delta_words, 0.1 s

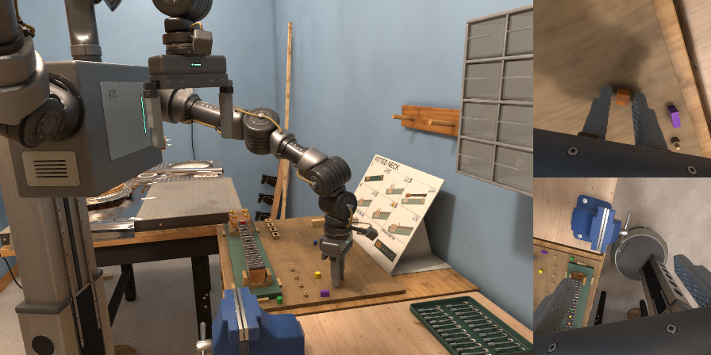R -118 74 617, 0 100 0, -78 0 -62, 110. L 166 504 929, 0 100 0, -49 0 -87, 24. Base. Camera 1417, -1 23 97, 100 4 0

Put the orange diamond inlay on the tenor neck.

R right 0 L right 0 close 24 B500500500
